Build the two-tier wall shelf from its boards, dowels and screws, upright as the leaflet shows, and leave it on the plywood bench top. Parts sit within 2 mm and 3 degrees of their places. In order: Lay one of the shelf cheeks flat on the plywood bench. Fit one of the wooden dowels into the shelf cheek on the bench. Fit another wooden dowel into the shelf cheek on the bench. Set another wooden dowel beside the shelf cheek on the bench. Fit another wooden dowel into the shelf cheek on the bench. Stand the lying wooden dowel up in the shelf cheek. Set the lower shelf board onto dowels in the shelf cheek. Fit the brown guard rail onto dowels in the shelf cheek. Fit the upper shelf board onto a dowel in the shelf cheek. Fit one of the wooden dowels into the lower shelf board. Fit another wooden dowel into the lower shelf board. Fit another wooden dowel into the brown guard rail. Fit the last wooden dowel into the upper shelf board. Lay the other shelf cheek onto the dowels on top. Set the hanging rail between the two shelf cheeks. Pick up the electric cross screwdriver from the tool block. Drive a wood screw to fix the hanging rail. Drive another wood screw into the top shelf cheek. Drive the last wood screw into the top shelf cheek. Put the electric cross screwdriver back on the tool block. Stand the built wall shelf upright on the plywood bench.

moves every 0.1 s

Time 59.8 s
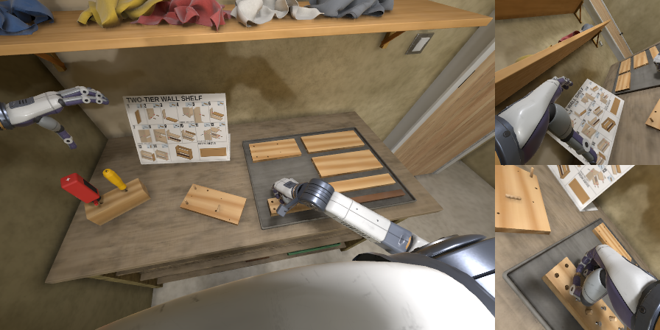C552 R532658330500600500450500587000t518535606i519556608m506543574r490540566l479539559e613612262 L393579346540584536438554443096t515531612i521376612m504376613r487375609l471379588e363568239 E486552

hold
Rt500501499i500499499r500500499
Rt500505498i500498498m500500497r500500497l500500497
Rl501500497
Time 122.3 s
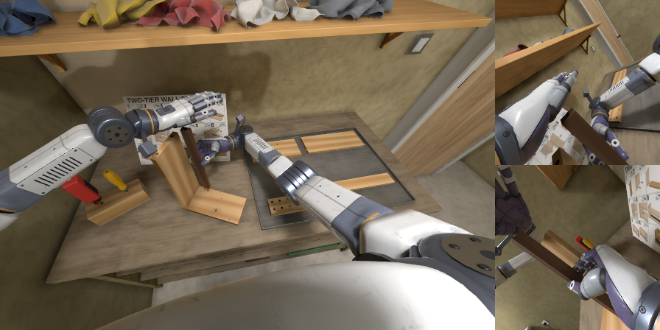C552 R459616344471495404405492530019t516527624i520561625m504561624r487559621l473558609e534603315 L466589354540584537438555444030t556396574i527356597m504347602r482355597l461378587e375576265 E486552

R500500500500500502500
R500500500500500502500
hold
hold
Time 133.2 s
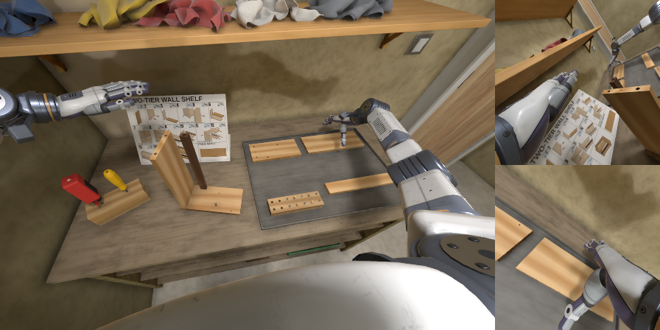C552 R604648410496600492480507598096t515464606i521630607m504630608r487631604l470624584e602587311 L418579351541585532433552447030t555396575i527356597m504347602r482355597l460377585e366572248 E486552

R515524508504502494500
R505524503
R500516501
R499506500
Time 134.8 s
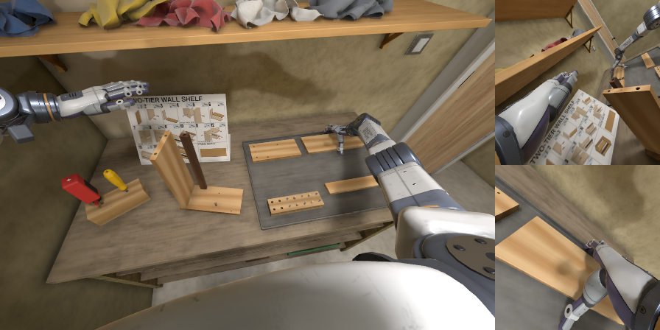C552 R608663412501600496482504598096t515464606i521630607m504630608r487631604l470624584e591588317 L418579351541585532433552447030t555396575i527356597m504347602r482355597l460377585e366572248 E486552

hold
hold
Rt500507507i500488510m500488510r500488510l502489511
Rt500512510
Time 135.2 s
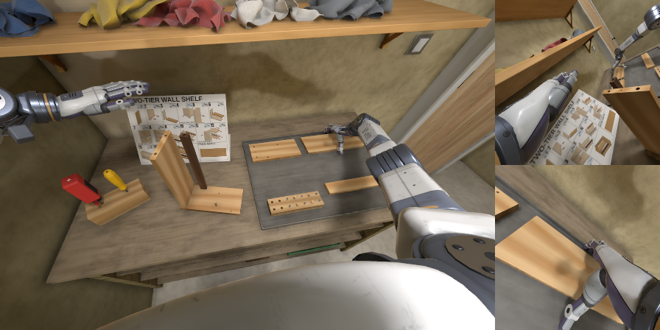C552 R608663412501600496483504598096t515465608i521628609m504628610r487628607l470621588e592589317 L418579351541585532433553447030t555396575i527356597m504347602r482355597l460377585e366572248 E486552

R500500500501500500500i500488509m500488509r500488509l501488511
Rt501508505i500492505m500488508r500488508l500489508
R501501500t501505503i500502498m500502498r500488507l500485509
Rt500504503m500504497r500495503
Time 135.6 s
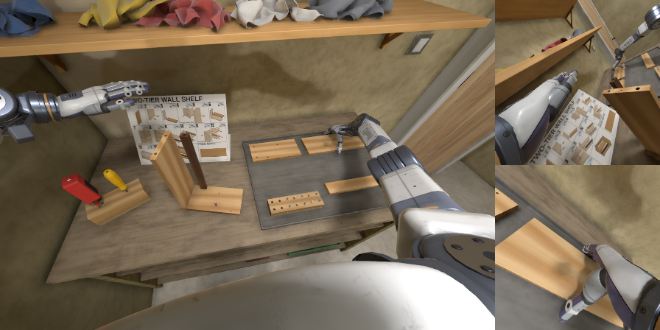C552 R608663413501600497482503598096t515477617i521616617m504616620r487613619l472603603e592589317 L418579351541585533433553447030t555396575i527356597m504347602r482355597l460377585e366572248 E486552

R500502499500500501500t500504502r500503497l500492504
Rt500505503
Rt500508504i500501499
R500501500500500500500t500509504i500501499
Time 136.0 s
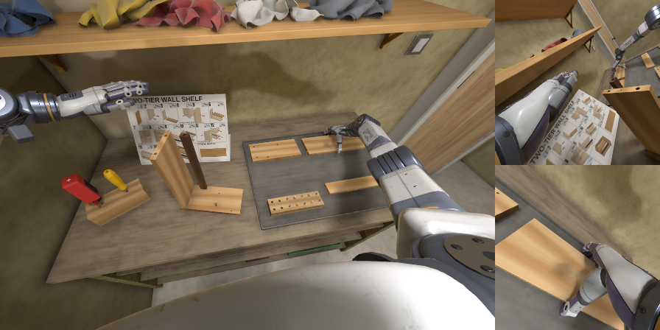C552 R608663412501600497482503598096t515484621i521621614m504621617r487615616l472596607e592589316 L418579351541585532433553447030t555396575i527356597m504347602r482355597l460377585e366572248 E486552

Rt500511504r500502500
R500501500t500510502i499498501m500497501r500501500l500509495
Rt501535504i499486506m500490503r500497501l500518489
Rt502558496i499475508m500484503r500494502
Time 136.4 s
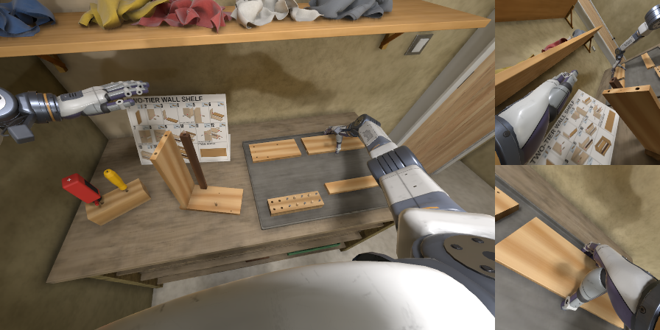C552 R609663412501600497482503598096t515494624i521617615m504617618r487616616l472603603e592589317 L418579351541585533433553447030t555396575i527356597m504347602r482355597l460377585e366572248 E486552

Rt504564491i499473507m500484503r500492503
Rr501491503
Rt503559490
hold
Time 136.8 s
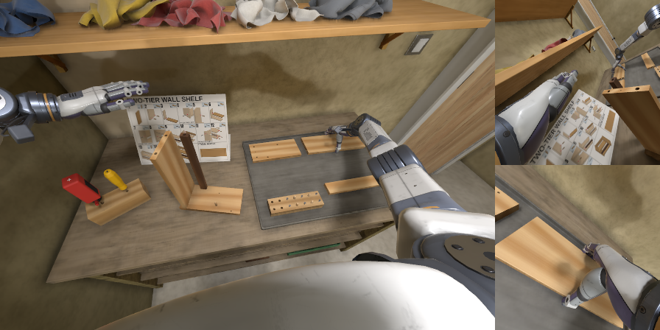C552 R609663412501600496482504598096t516498625i520616616m504616618r487616616l472613596e592589317 L418579351541585533433553447030t555396575i527356597m504347602r482355597l460377585e366572248 E486552

hold
R499492502t502559490
R498479502
R493464498501500502500
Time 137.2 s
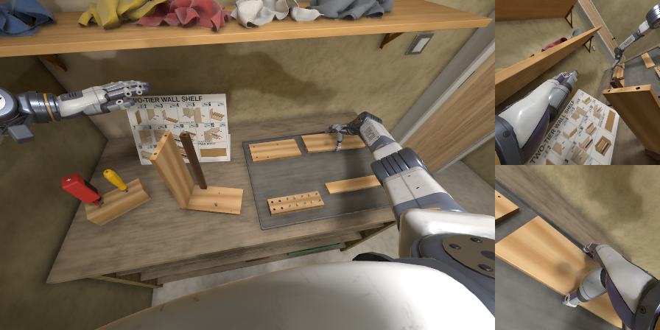C552 R608660412501600496482504598096t517499625i520617616m503617618r487617616l472613596e596590313 L418579351541585532433552447030t555396575i527356597m504347602r482355597l460377585e366572247 E486552

R483457492500500504500t500557490i501473507m501482503r501490504e534496476
R469462485499500506500
R458474481498500509500
R452483480498500511500t500557490r501491503
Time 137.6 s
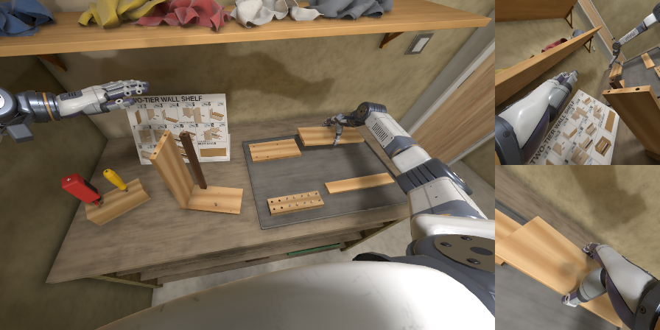C552 R597645407493600495482503598096t517499625i521617616m504617618r487617616l472613596e608589305 L418579351541585533433553447030t555396575i527356597m504347602r482355597l460377585e366572248 E486552

R452485480498500512500
R453486478498500513500
R453486477498499514500
R454485477499499516500
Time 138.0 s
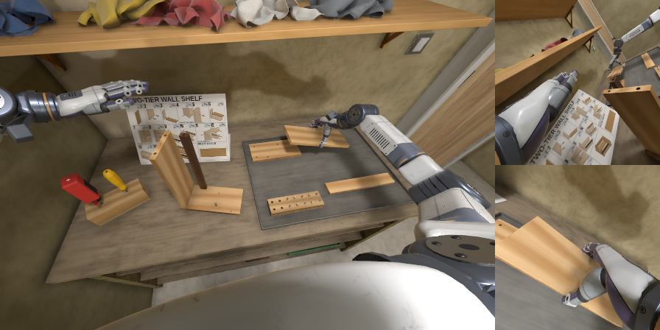C552 R576640398476597493481503598096t516499625i521617616m504617618r487617616l472613596e612591298 L418579351541585532433553447030t555396575i527356597m504347602r482355597l460377585e366572248 E486552

R454486477499499516500
R454487477499499516500t499557490r501490503e506504487 L500500500
R455487476499498517500e505505488
R456487475499498518500m501482503r501489504e503508487
